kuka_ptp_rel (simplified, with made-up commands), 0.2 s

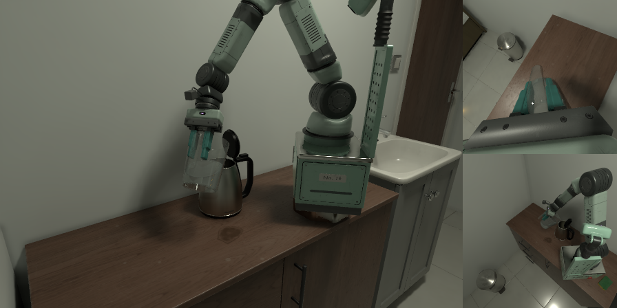R joints -15 23 9 125 64 30 61, 367 240 1063, 6 57 -82, 99 -10 0, 26. Camera 149 985 1341, 16 -93 -34, -99 -17 0

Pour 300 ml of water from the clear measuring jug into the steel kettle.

PTP_REL {A1 5.96, A2 -0.06, A3 2.91, A4 2.23, A5 8.13, A6 2.97, A7 -10.74}
GRIP(0.5)
